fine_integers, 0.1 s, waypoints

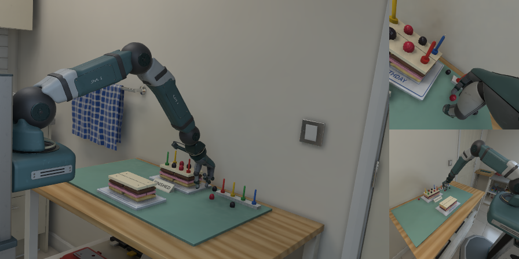R 718 -78 66, -3 2 -100, 99 -16 -4, 18, tips 15 24 124, 15 69 125, 7 43 75. Base. Camera -469 -996 572, 76 63 -19, 65 -75 10
71766,-7846,6585,-23667,-20062,199,1770,1488,2360,12424,1501,6927,12506,651,4333,7459,0,0,0

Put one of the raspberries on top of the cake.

74659,-10588,5331,-24029,-20189,56,1738,1469,2319,12438,1451,6934,12528,646,4333,7484,-3,0,2
